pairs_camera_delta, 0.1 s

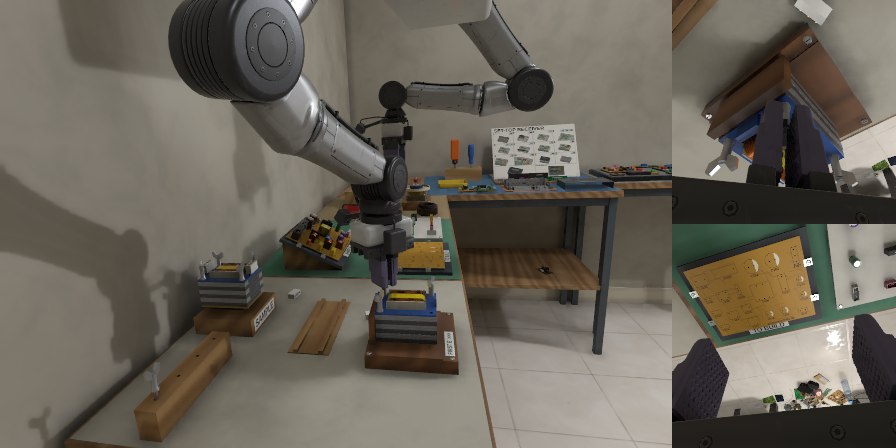R 162 -170 1118, 6 97 25, 30 -26 92, 94. L 83 93 708, 7 97 25, 88 -18 44, 8. Base. Camera 379, -7 -97 -25

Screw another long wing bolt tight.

R: position x=+0 y=+0 z=+0 | L: rotation rx=+0.0 ry=+0.3 rz=+0.1 grip=+28 | base forward=+0 left=+0 turn_left=+0.0
